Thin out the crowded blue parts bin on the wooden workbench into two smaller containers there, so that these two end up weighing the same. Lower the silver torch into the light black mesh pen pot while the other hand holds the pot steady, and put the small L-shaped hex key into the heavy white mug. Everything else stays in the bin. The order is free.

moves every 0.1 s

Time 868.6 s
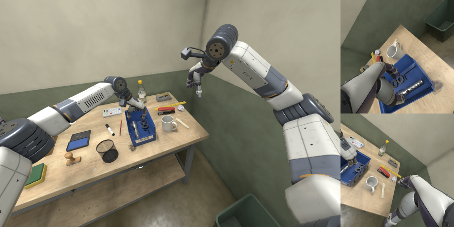C537 R528560370500600500476500597096t515488623i521606624m504606625r487607622l472604602e600555318 L452606376471596504413476458051t515486625i524420625m506420625r490460566l478461559e407560295

L499506501
L498514502e500504500
L497526504e502510501
L496534506e504515502
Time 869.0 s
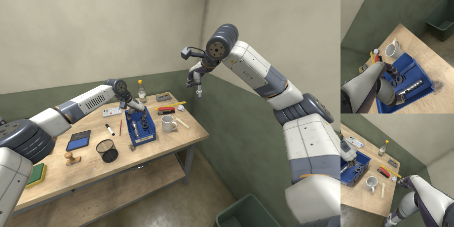C537 R528560370500600500476500597096t515488623i521606624m504606625r487607622l472604602e600555318 L452609377471596504413476458051t515486625i524420625m506420625r490460566l478461559e407562295

L495541506e504521500
L496542504e503521499
L498541502e504520500
L500538501e505518500
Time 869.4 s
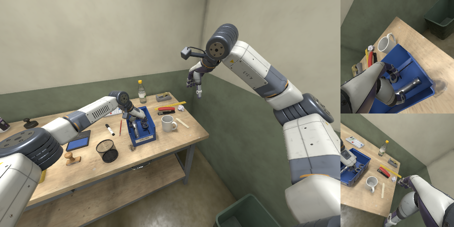C537 R528560370500600500476500597096t515488623i521606624m504606625r487607622l472604602e600555318 L450626379472596504413476458051t515486625i524420625m506420625r490460566l478461559e409569295

L500534500
L500529500
L500523500
L500517500
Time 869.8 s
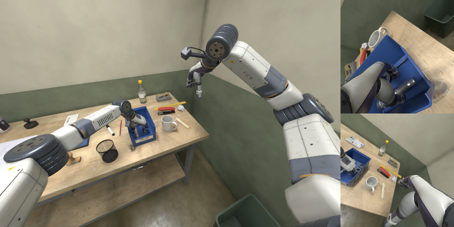C537 R528560370500600500476500597096t515488623i521606624m504606625r487607622l472604602e600555318 L450637379471596504413476458051t515486625i524420625m506420625r490460566l478461559e411575295

L500511500
L500507500
hold
hold
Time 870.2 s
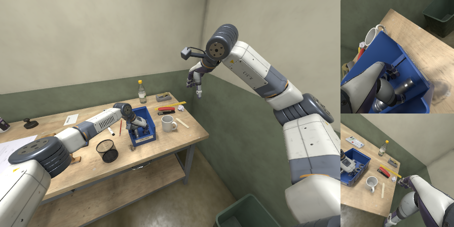C537 R528560370500600500476500597096t515488623i521606624m504606625r487607622l472604602e600555318 L450641379471596504413476458051t515486625i524420625m506420625r490460566l478461559e411577295

hold
L501500501500500498500t500494500i500505500m500505500
L502500501500499496500
L502501502500498493500t500499500i500505500
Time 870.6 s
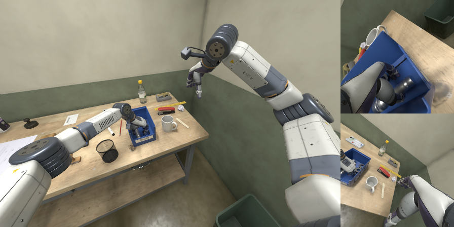C537 R528560370500600500476500597096t515488623i521606624m504606625r487607622l472604602e600555318 L451641379475597504412478457043t515482625i524424625m506425625r490460566l478461559e411578295

L502502502500498491500i500505500m500505500
L501502502500497490500i500504500m500505500
L501502502499497490500i500504500m500505500
L500501502500497490500i500504500m500505500
